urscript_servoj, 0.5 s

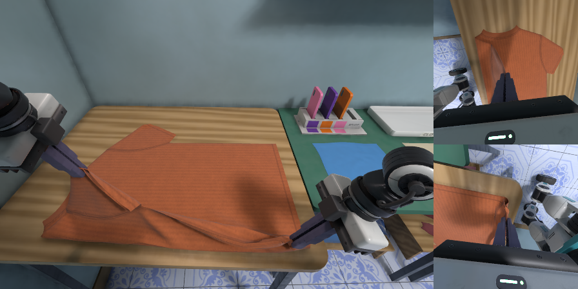R joints 86 66 -101 126 -88 60 -36, 354 -170 867, 0 37 -93, -100 -6 -3, 4. L joints 58 65 -40 121 78 -105 137, 435 319 990, 24 0 -97, 97 1 24, 3. Torso joints 356. Base. Head 2 42. Camera 153 3 1331, 74 3 -67, 4 -100 0
servoj([1.4988, 1.1464, -1.7573, 2.1993, -1.5413, 1.0536, -0.6331]) # right
rq_move(247) # right
servoj([1.0187, 1.1272, -0.6993, 2.1055, 1.3573, -1.8330, 2.3857]) # left
rq_move(250) # left
set_torso([0.356])
set_base([0.000, 0.000, 0.0000])
set_head([0.0392, 0.7349])

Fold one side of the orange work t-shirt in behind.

servoj([1.5057, 1.0902, -1.7498, 2.1127, -1.4593, 1.1020, -0.5866]) # right
rq_move(253) # right
servoj([1.1093, 1.0641, -0.8217, 1.9597, 1.3599, -1.8368, 2.3337]) # left
rq_move(255) # left
